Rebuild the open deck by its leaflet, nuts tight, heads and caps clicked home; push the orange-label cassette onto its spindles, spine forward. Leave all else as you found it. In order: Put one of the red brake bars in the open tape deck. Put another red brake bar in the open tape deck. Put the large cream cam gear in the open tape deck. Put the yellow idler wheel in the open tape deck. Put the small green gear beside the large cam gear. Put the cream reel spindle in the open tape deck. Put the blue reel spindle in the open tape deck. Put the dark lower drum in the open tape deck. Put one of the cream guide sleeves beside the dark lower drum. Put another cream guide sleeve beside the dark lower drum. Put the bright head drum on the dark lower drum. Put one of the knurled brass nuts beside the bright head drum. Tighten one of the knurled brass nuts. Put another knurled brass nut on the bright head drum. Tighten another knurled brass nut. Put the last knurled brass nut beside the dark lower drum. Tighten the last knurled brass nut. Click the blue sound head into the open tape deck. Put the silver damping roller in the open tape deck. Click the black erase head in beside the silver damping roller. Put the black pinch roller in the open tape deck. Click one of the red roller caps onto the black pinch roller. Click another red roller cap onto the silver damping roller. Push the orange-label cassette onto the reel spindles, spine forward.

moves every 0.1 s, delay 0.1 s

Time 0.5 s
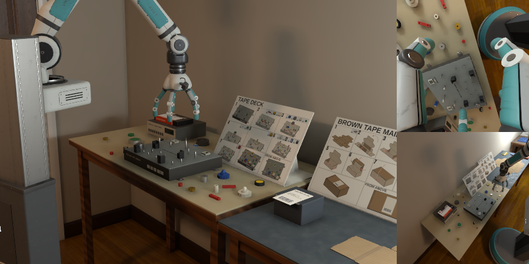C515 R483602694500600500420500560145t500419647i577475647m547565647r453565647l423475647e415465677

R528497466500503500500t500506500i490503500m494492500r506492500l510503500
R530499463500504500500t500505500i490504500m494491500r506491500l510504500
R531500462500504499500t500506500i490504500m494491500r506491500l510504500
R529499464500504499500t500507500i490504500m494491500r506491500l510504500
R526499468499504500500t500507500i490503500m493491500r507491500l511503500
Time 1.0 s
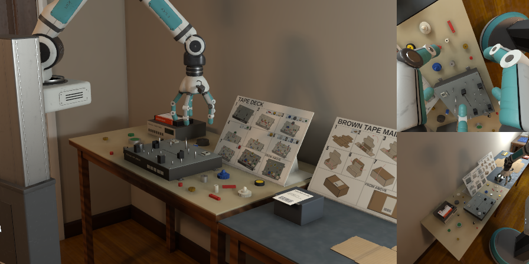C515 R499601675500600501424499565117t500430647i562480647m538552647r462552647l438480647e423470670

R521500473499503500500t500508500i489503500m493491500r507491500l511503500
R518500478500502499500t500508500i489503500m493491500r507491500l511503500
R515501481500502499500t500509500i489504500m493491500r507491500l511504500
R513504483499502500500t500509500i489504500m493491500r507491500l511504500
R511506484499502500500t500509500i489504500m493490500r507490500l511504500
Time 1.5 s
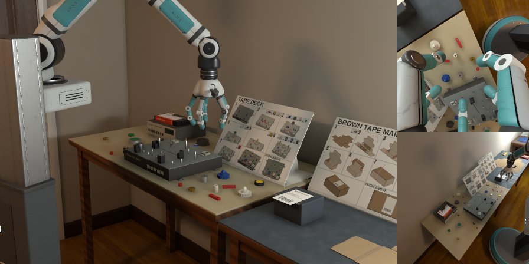C515 R511602662500600500427500569087t500443647i546485647m528539647r472539647l454485647e430475665

R510508487500502499500t500510500i489504500m493490500r507490500l511504500
R509510488t500510500i489503500m493490500r507490500l511504500
R507513490500501500500t500511499i494502499m497495499r503495499l506502499
R505516492500502500500t500511499i494501499m497496499r503496499l505501499
R504518494t500511500
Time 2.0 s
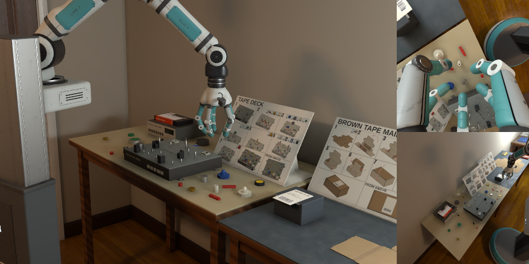C515 R516608655499600500429499571056t500458647i532490647m520527647r480527647l468490647e437481661

R503521495t500503499i495502498m497495498r503495498l506502498
R501524497t500512495i480507491m487483491r513483491l520507491
R500529498t500502500i500500501m500500501r500500501l500500501
R499535499t500501502
R498539500t500499501i503499502m502503502r498503502l497499502
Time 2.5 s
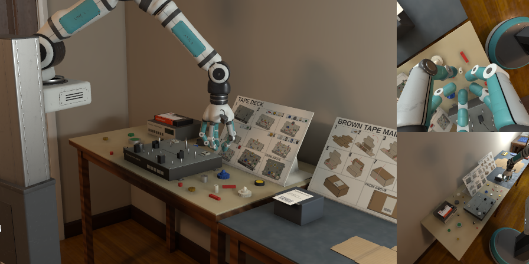C515 R518623653499600500430499572035t500470645i522493644m514519644r486519644l478493644e443490660

R498539501t500500501i505499501m503504501r497504501l495498501
R499535501
R499530500i504499501
R498524500
R499518499500501499500
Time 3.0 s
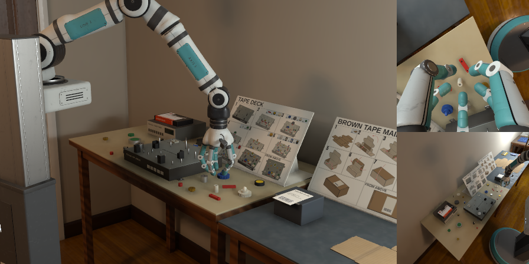C515 R518643653499600500430499571045t500469647i529491646m518525646r482525646l471490646e451502659

R499510500
R498504500
hold
hold
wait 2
R499498500
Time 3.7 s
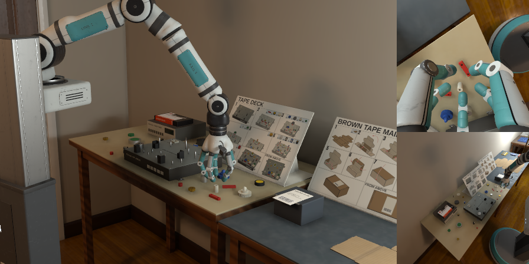C515 R518647653500600500431500572046t500469647i529491646m518525646r482525646l470490646e453506659

R498497499
hold
hold
R499501500
R499509500500501500500
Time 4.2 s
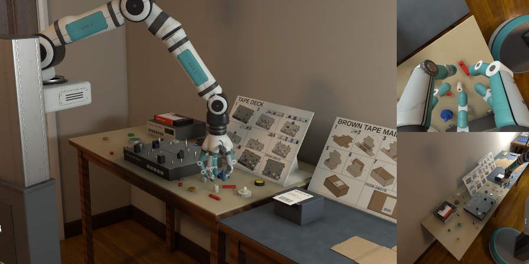C515 R518647653500600500431500572046t500469647i529491646m518525646r482525646l470490646e453506659

R499518500500503500500
R499526500500504500500
R499529500500504500500
R498527500
R498523500
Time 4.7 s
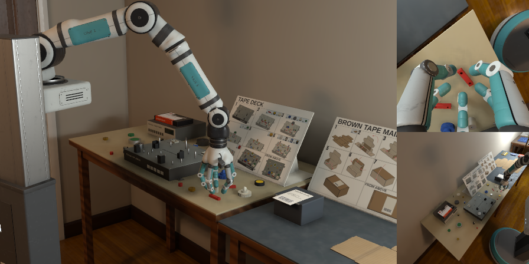C515 R518659653499600500435499576046t500469647i529491646m518525646r482525646l470490646e456514659

R499517500
R499512500
R499505500
hold
R498501500500500500500
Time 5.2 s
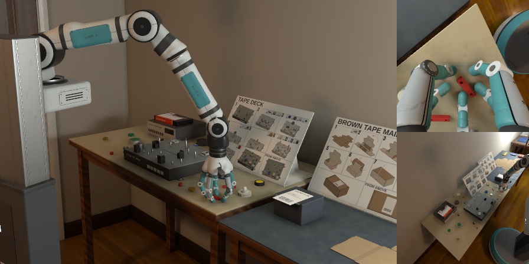C515 R518666653500600500435500576045t500469646i529491646m518525646r482525646l470490646e458521658

Rl500500501
Rt500501501i499500501m500500501r500500501
Rt500504500i496501500m498497500r502497500l504501500
Rt500505500
R497502501t500506500i495501500m497496500r503496500l505502500
Rt500505500i496501500m497496500r503496500l504501500
Rt500505500i496501500l504501500
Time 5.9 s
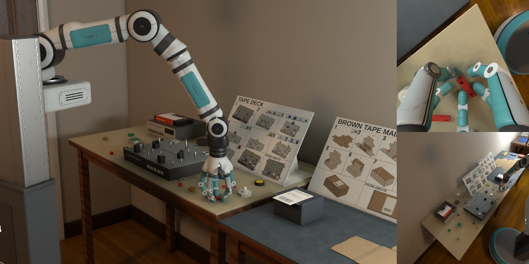C515 R518666653500600500435500576037t500474647i525492647m516522646r484522646l475492647e458521658

Rt500505500i495501500m497496500r503496500l505502500
Rt500505500i496501500m497496500r503496500
Rt500505500i496501500l505502500
Rt500505500i495502500m499500500r500499500l505502500
Rt500501500m500501500r500501500l505501500
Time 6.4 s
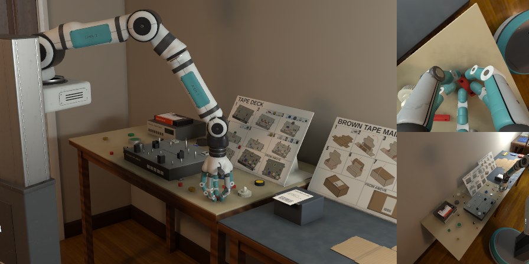C515 R518666653500600500435500576026t500481647i519494647m513518647r487517647l481494647e458521659

Ri495502500l505501500
Ri495502500l505502500
Rt500499500i495502500l505502500
Ri495502500l505502500
Rt500501499i499500499m499499499r501499499l501500499
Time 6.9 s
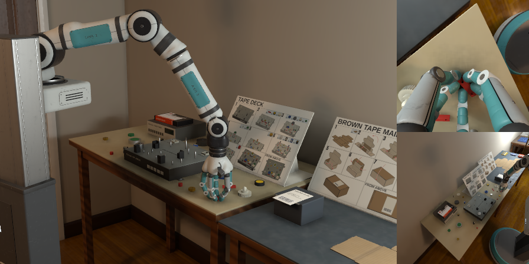C515 R518666653500600500435500576027t500481647i513496647m513519647r487518647l487496647e458521659

Rt500505497i494502496m496495497r504495497l505502496
Rt500506497i493502495m495494496r505494496l507502495
Rt500505498m496495497r504495497
Rt500503499i494501497l506501497
hold
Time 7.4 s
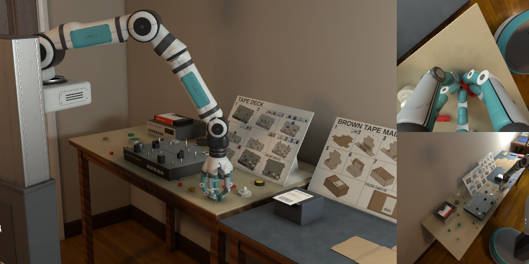C515 R518666653500600500435500576021t500484645i512497646m512516645r488516645l488497646e458521659

Rm496497499
Rr504497499
R498499500
R498492500
R498483500i493500497m496498498r504498498l507500497
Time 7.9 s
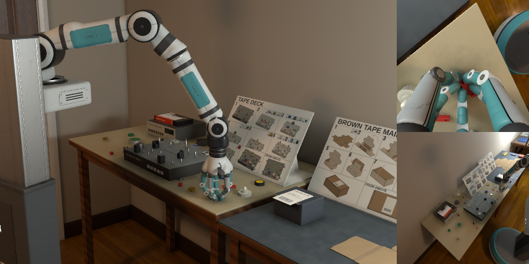C515 R518666653500600500435500576021t500484646i512497646m512516646r488515646l488497646e458521659

R498474500
R498470500
R498471501
R497474503
R495477505500502500500
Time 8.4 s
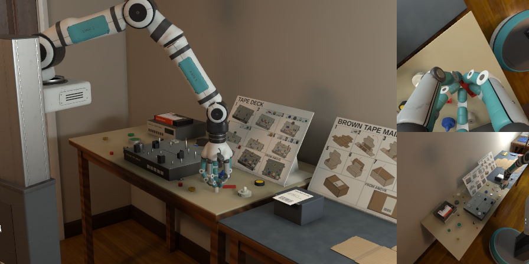C515 R517652654500600500435500576021t500484646i512497646m512516646r488515646l488496646e455511659

R493480507500506500500
R491482509500511500500
R490483512500515500500i493499496r505498498l507499496
R489486514500517500500
R487490515500519501500
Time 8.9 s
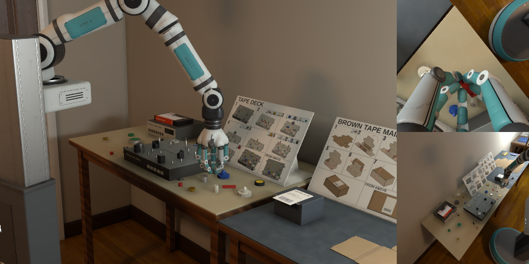C515 R513642659501600500450500587021t500484646i512496646m512515646r488515646l488496646e450501662

R485493517500521501500
R483495520500523500500
R481497522500527500500
R480498524501530500500t500504498i493499497m495499498l507499497
R479499525501532500500
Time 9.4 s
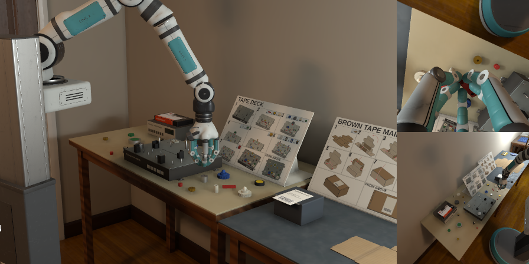C515 R505640670500600500494500600021t500484646i512496646m512515646r488515646l488496646e447494667

R479499525500533500500
R479499524500533500500
R480499524500533500500
R480499524500533500500
R480499523500533500500
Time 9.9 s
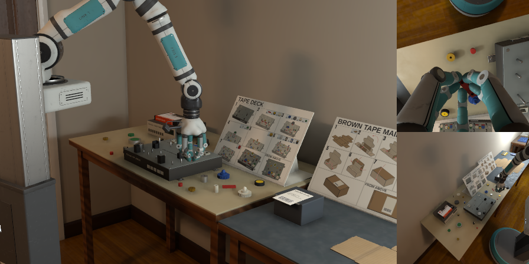C515 R494640684500600500554500584021t500484646i512496646m512516645r488515646l488496646e443490675

R481499523501533500500
R481499523501532500500
R480499522500532500500
R480499523500533500500
R481499524501533500500r506499498l508498497
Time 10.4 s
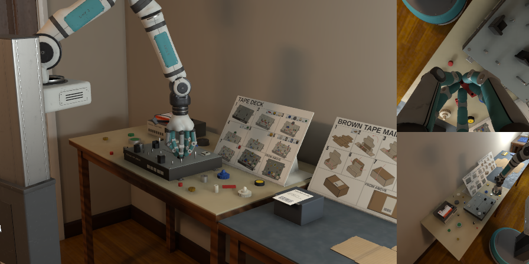C515 R484640697500600499593500537021t500484646i512496646m512516645r488515646l488496646e439487684

R480499523501533500500
R480499523500533500500
R479499524500533500500
R479499526501533500500
R478500526501532500500
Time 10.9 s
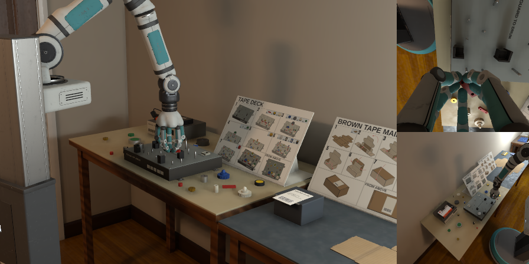C515 R473640710500600499597500475021t500484646i512496646m512516645r488516646l488495646e434485692

R479501525500531500500
R480502524500529501500
R482504521501525501500
R484506518501520500500
R487508514500514500500
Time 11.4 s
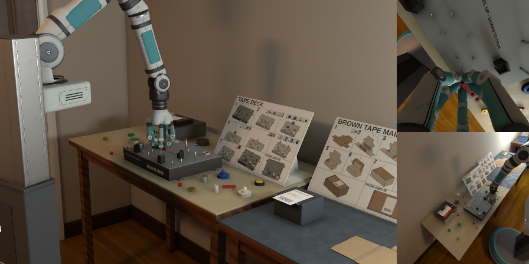C515 R462642724500600500570500429021t500484646i512496646m512516645r488516646l488495646e430485702

R491511511500508500500
R494513507
R496512503
R498507501
hold
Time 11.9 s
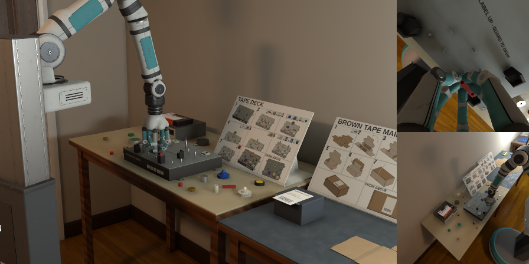C515 R458648728500600499563500422021t500484646i512496646m512516645r488516646l488495646e430489708

hold
hold
hold
R500500499
R501500499
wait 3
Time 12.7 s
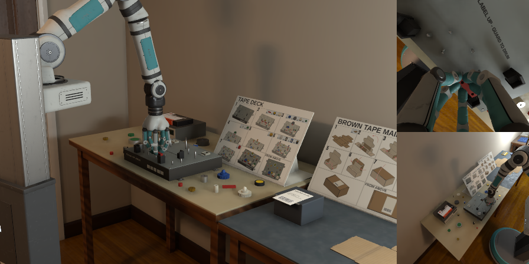C515 R459648729500600500563500422021t500484646i512496646m512516645r488516646l488495646e430490708

hold
R500501501
R500503501
R499504500
R499504499
R500504499
R500505499
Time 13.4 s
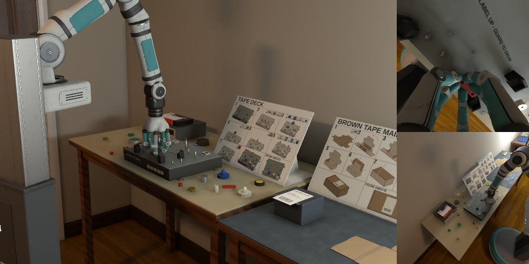C515 R459650729500600500563500422021t500484646i512496646m512516645r488516646l488495646e431492709

R500505499
R500506499i493499497r505499498l507500496
R500505499
R500504499
hold
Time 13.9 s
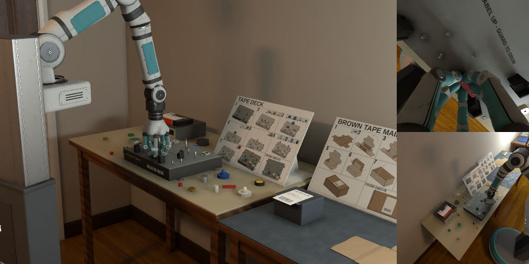C515 R459653729500600500563500422021t500484646i512496646m512516645r488516645l488496646e433494710

R499501499
hold
hold
R500499499
hold
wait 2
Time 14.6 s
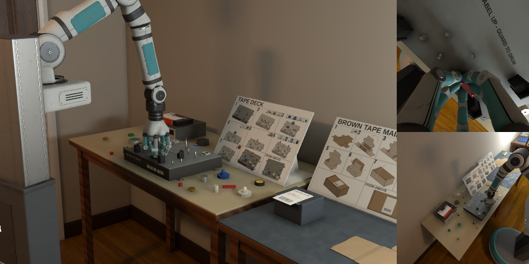C515 R459654729500600500563500422021t500484646i512496646m512516645r488516645l488496646e433494710

Rt500503499i495499498m496500499r504499499l506499498
Rt500501499i498500499m498500499r502500499l502500499
Rt500499500i501500500m500501500r500501500l500500499
Rr500501500l499500500
Rt500499500i501499500m500501500r500501500
Rt500499500i501499500m500501500r500501500l499499500
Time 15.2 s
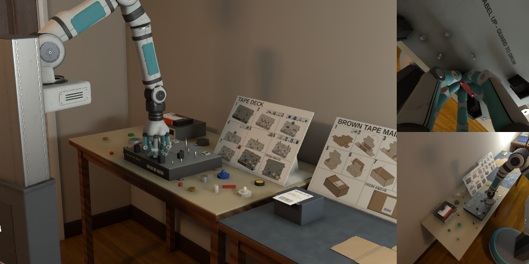C515 R459654729500600500563500422023t500483646i513496646m513516646r487516646l487496646e433494710

Rt500497500i503498500m502503500r499503500l497498500
Rt500494500i509497500m504507500r496507500l491497500
Rt500493500i512496500m505509500r495509500l489496500
Rt500494501m503506501r496506501
Ri505498501m501502501r497506502
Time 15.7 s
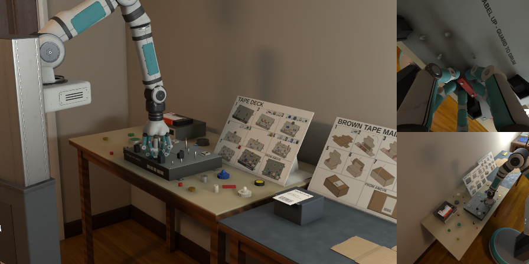C515 R459654729500600500563500422036t500476646i522493646m517523645r484520645l478493646e433494710

Rm499499501
Rm499498500r498506502
R500494498t500499500i501500500m498498500r498506502
R501487497m499498500r498507502
R503482496
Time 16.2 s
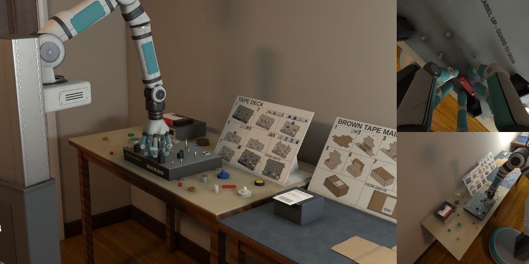C515 R459652729500600500563500422040t500473647i525491647m516523646r481524647l475491646e432494710

R505481495r500505501
R507483494500499500500r501498499
R509486493500497500500r502496499
R512488491500496500500r503495499
R515489489500495500500r503496499
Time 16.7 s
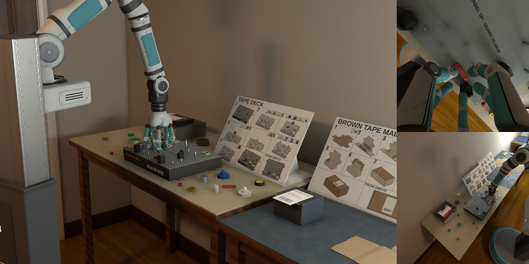C515 R463643726500600500565500424040t500473647i526492647m516522646r482525647l475491646e430487705

R516491487500494500500r502497500
R517494486500493500500
R521497484500491500500
R526498481500489500500
R532499477500485500500
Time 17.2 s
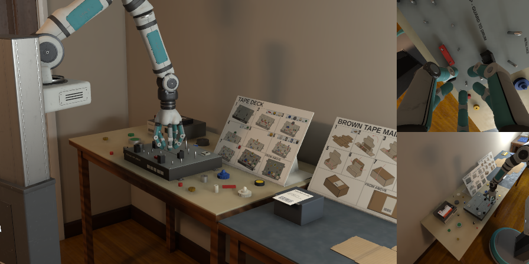C515 R473640719500600500575500434038t500473647i526492647m516522646r484522647l475491646e433486698

R537499473500482499500
R540499470500481499500
R540499470500481500500
R541499470500480500500
R541499470499480499500
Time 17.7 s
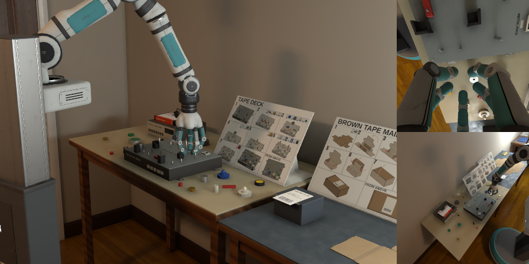C515 R495640704499600501593501463038t500473647i526492647m516522646r485522647l475491646e441491688

R539499472499481499500
R536499474500483500500
R531500477500486500500
R527501479500488499500
R523502482500490499500
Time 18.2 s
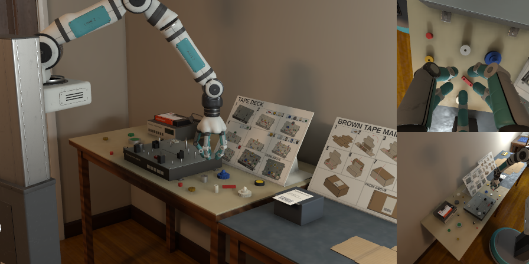C515 R515640689499600500600501495038t500473647i526492647m516522646r485522647l475491646e449500679

R520503485500492499500
R516506488500495499500
R513508490500497499500
R509510493499498500500
R504511496
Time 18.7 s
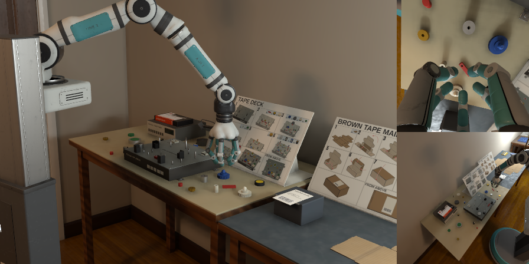C515 R525644682500600500600500507038t500473647i526492647m516522646r485522647l475491646e453508675

R501507498500500499500
hold
hold
hold
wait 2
R498498501
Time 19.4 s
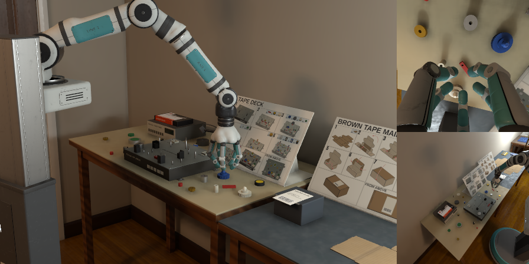C515 R526647681500600500600500507038t500473647i526492647m516522646r485522647l475491646e455511674

hold
hold
hold
R499509499t500497500i503499500m502503500r498503500l496499500
R500519499500501500500t500496500i504499500r497503500
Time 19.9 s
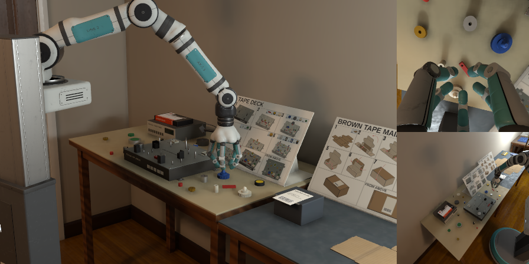C515 R526647682500600500600500507038t500473647i526492647m516522646r485522647l475491646e455511674

R500526499500502500500m502503500
R500528499
R499527499500501500500
R499523499
R499517500
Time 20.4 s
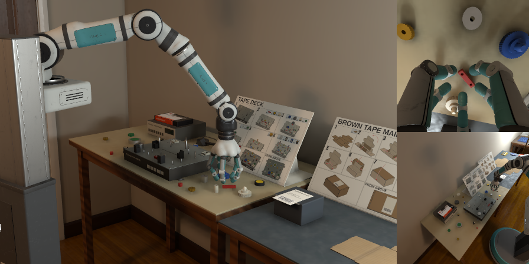C515 R526661681500600500600500505045t500469647i530490647m518525646r482525647l471490646e458522675

R498512500
R498506500
hold
hold
Rt500503500i497501500m498498500r502498500l502501500
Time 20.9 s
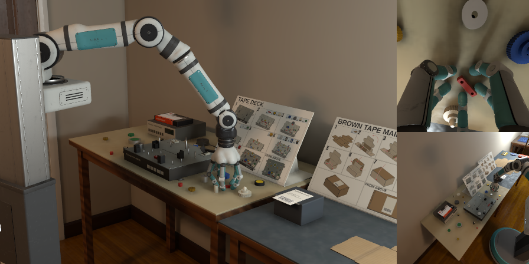C515 R526666681500600500600500505045t500469646i529490646m518525646r482525646l471490646e459527675

Rt500504500i496501500m497497500r503496500l504502500
Rt500505500
Rt500505500i496501500m497496500r503496500l504501500
Rt500504500i496501500m498496500r503496500l504501500
Rt500505500i496501500m498496500l504501500
Rt500505500i496502500m498496500r503496500l504501500
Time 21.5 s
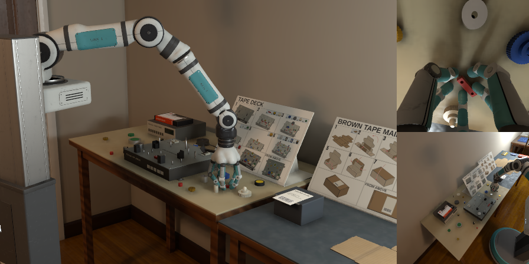C515 R526666681500600500600500505034t500475646i525492646m515521646r485520646l476492646e459527675

Rt500505500i496502500m497496500r503496500l504501500
Rt500505500i496502500l504502500
Rt500505500i496501500m500501500r500501500l504502500
Rt500499500i495501500r500501500l504502500
Ri495501500l505501500
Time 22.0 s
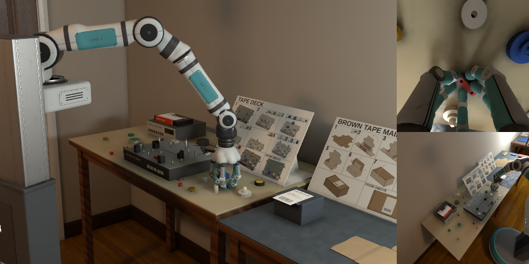C515 R527666681500600500600500505025t500481647i519494647m513517647r487517647l481494647e459527675

Rt500498500i495501500l505501500
Ri495502500l505501500
Ri495502500l505502500
Ri498501500l505502500
Rt500503499i497501498m497497499r503497499l503501498
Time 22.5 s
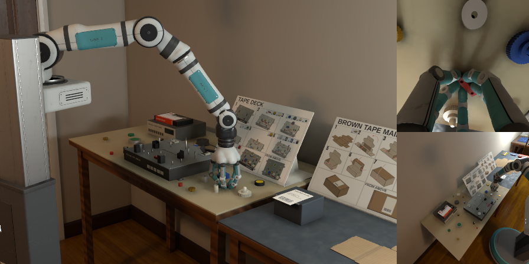C515 R526666681500600500600500505027t500480647i513496647m514518647r487518647l487496647e459527675

Rt500505497i493502495m495494496r505494496l507502495
Rm495494497
Rr504495497l506502496
Rt500502499i494501497m496497498r504497498l505501497
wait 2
R499492500
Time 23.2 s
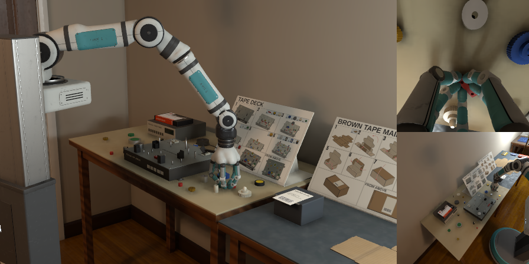C515 R526666681500600500600500505021t500483645i512496646m513516645r488515645l488497646e459527675

R499482500l506500497
R499472500m496498498
R497468500
R496469501r504498498
R495473503
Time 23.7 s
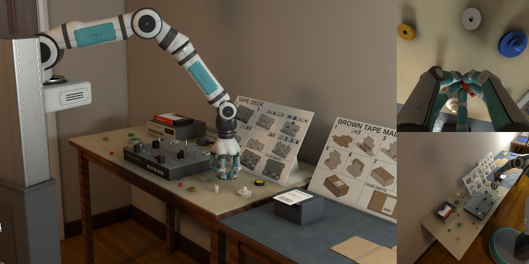C515 R526656681500600500600500505021t500483645i512496646m512516645r488515645l488496646e457518674

R493477505500497500500
R491479506500494500500
R488482508500491500500t500503499i493500497
R485484510500489501500
R483488512500487501500
